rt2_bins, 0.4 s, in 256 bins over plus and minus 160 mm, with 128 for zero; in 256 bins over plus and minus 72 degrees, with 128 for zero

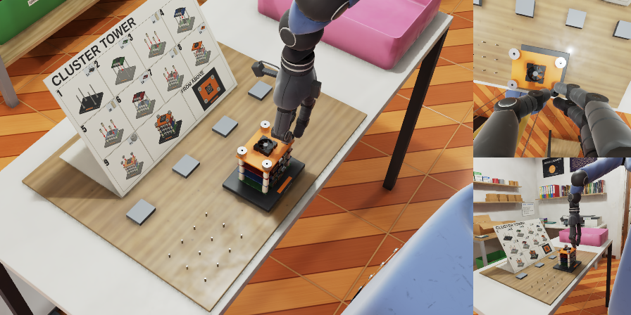R 531 -91 146, -1 2 -100, 46 -89 -2, 3, tips 0 -14 176, 15 13 178, -15 12 178. Camera -79 463 1088, 51 -35 -78, -57 -82 0

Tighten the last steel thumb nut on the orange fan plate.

0 127 126 127 128 127 199 249 128 128 128 128 128 128 128 128 128
